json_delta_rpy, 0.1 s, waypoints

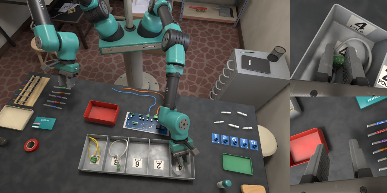R 601 -334 212, 50 -26 -83, -46 -89 0, 35. L 981 160 46, 72 9 -69, 13 -99 0, 19. Camera 1119 -29 851, -53 6 -85, 13 99 -1

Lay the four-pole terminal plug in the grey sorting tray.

{"right": {"position": {"x": 0.0, "y": -0.1, "z": 0.0}, "grip": 0.38}, "left": {"position": {"x": 0.2, "y": 0.0, "z": 0.1}, "rotation": {"roll": -0.1, "pitch": -0.6, "yaw": 0.0}, "grip": 0.32}}
